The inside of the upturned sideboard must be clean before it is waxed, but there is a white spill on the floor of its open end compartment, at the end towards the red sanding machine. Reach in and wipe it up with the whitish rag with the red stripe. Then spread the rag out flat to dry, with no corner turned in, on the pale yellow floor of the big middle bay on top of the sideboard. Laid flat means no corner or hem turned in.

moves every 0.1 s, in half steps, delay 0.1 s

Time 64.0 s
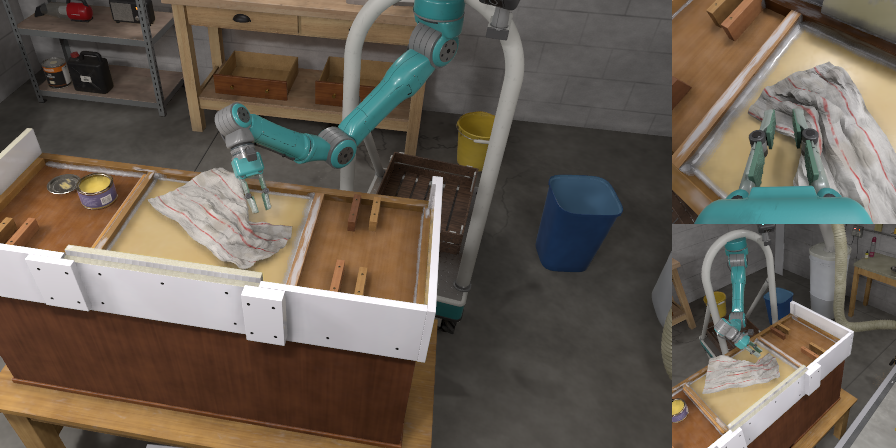C542 R462741534534571438411503455022

R541514469494466499500
R541516469494466499500
R533526475496470499500
R528538480496476501500
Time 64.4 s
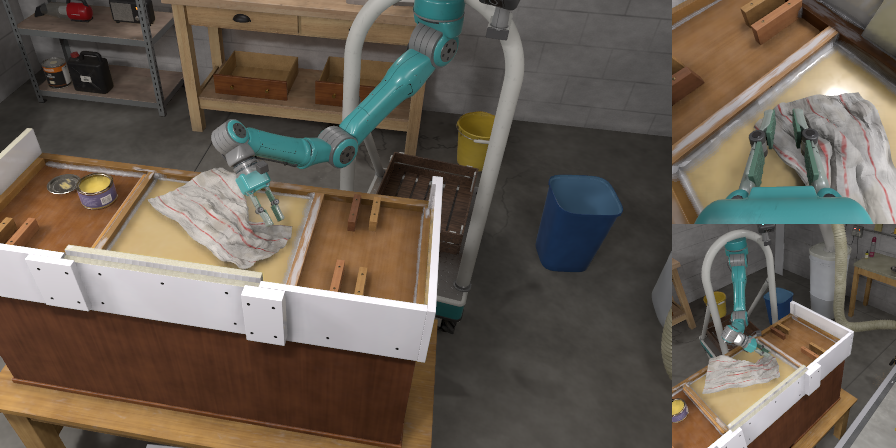C542 R470745527550568446426501433022

R517544490
R506542499500496500500
R501532502
R501520502
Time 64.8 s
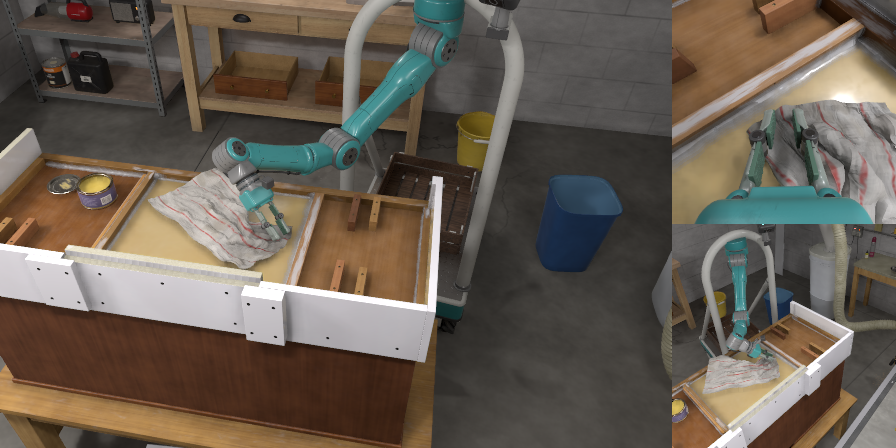C542 R473755525554567450432501427022

R501510502
R501506502500502500490
R501506502500502500490
R501506502502500500490
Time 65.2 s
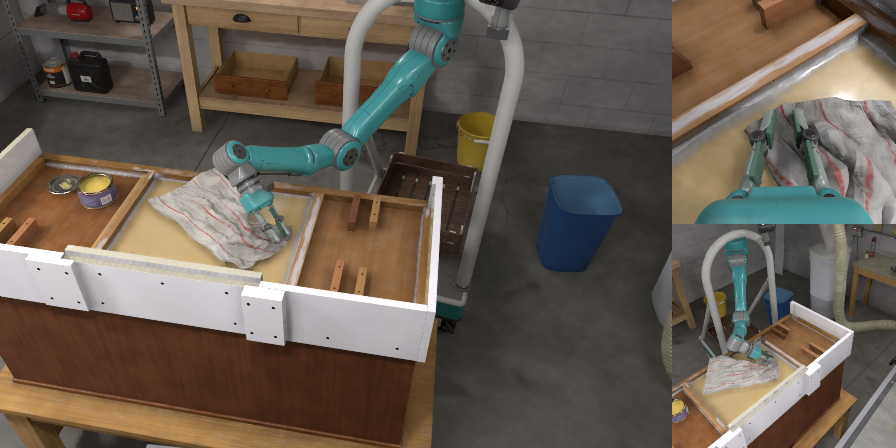C542 R473756525554567449431500427022

R502506500502500500500
hold
R501506502502500500491
R501504502502500500494
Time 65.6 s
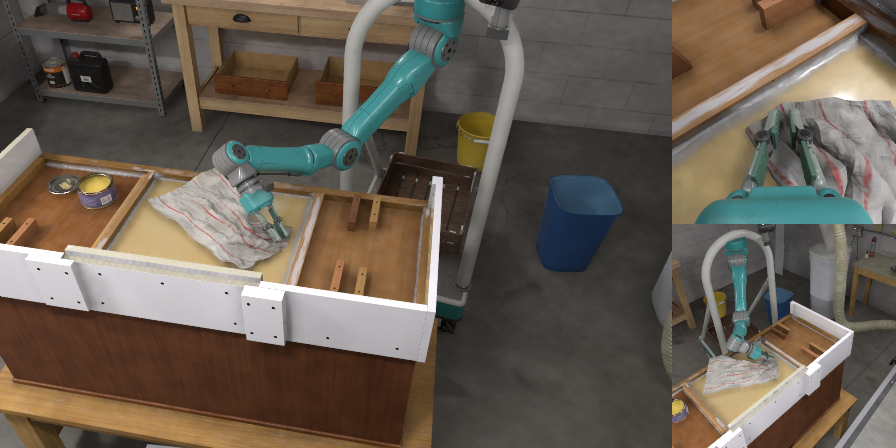C542 R473756525554567449432500427010

hold
R501504502500502502495
hold
hold
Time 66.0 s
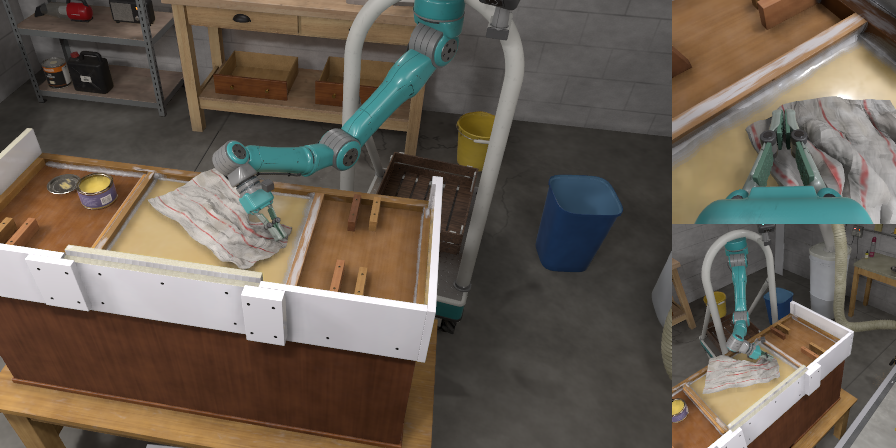C542 R473756525554567449431500427002

hold
hold
R502504500502500500500
hold
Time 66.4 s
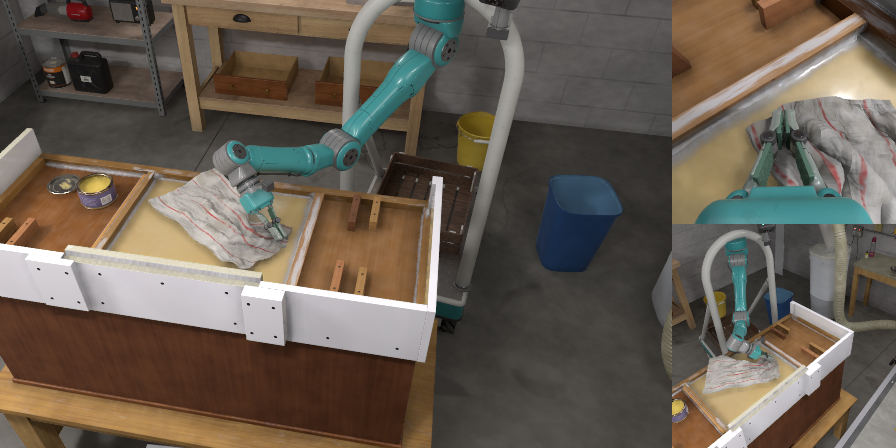C542 R473756525554567449431500427001

hold
R510488517497506497500
R518472535495512495500
R527458552492514492500
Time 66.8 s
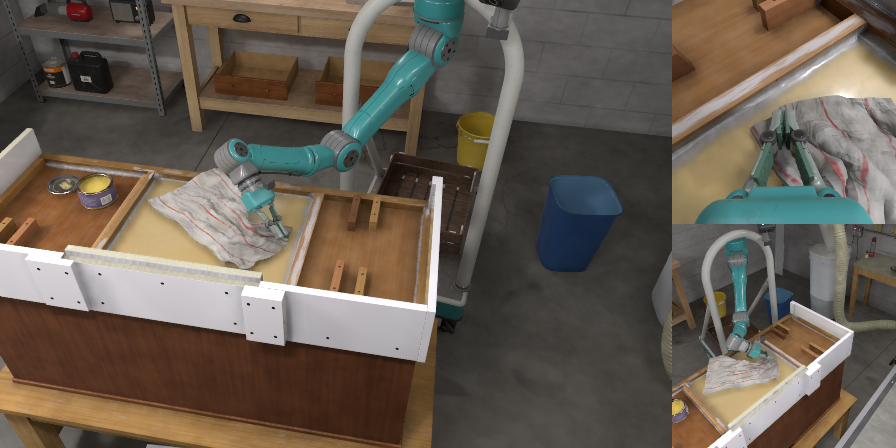C542 R474755528553566446429500430001

R532454561490516489500
R539458567490516489500
R540464572490514491500
R542472572490512491500
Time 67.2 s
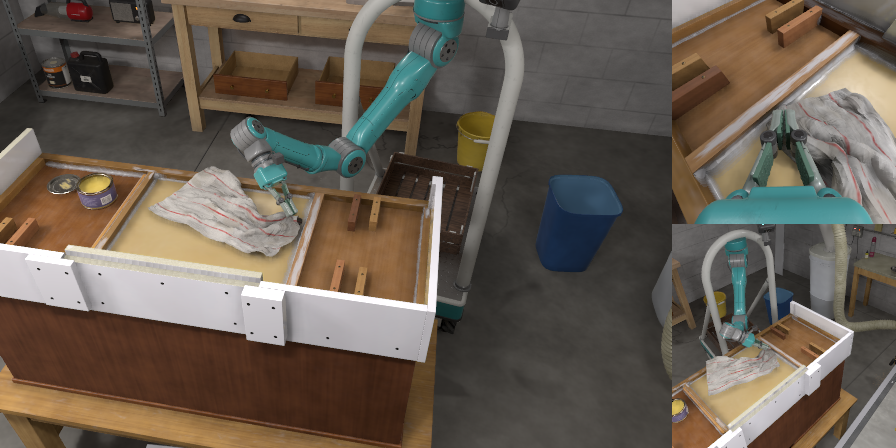C542 R481746541549559436421500439001

R542480574490512491500
R542486574492510492500
R541488576491510494500
R541494576491508494500
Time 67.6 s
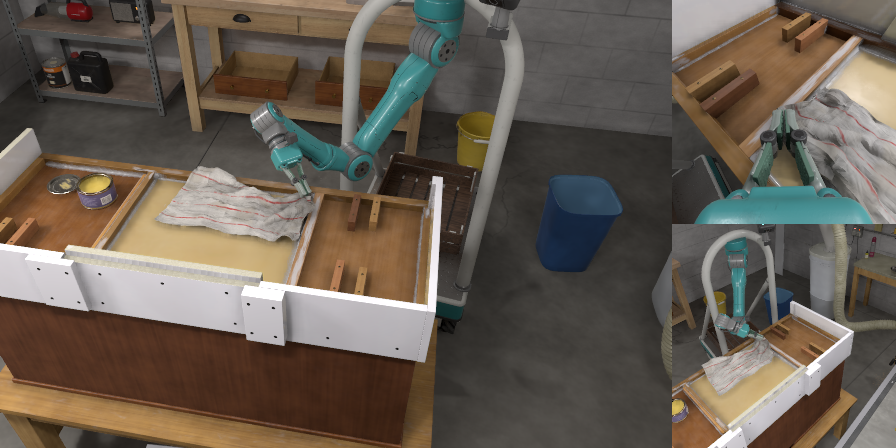C542 R490743556546552428415500447001

R541500578493508494500
R537508577493506494500
R534514572495504497500
R529522558497504497500
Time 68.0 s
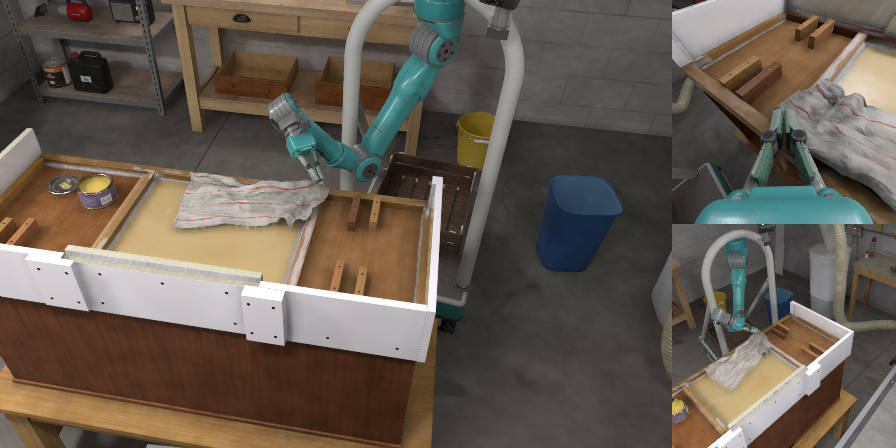C542 R498744573543546422412500452001

R520528546
R512532534499500498500
R508530525
R507518514
